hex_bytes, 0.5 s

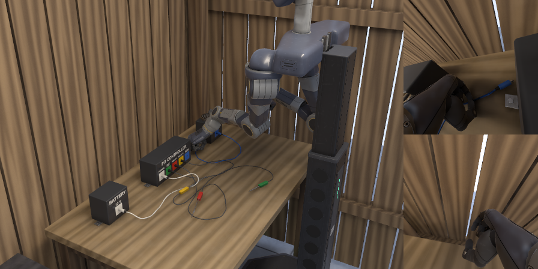R 285 915 2143, -35 88 31, 65 0 76, 11, tips 17 29 106, 17 66 108, 7 43 74, -10 40 66, -21 39 59. L -39 1049 1946, -1 99 11, 99 0 12, 0, tips 18 -38 106, 19 -52 108, 7 -45 63, -10 -41 57, -22 -42 51. Base. Camera 1048, 0 44 90, 100 1 0

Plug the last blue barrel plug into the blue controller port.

800800800800800800E218008008008008008008008008008008008008008008006908C77D885A7FA535FF37FA82380E7F97D682180080E8228037F4810800800800800800800
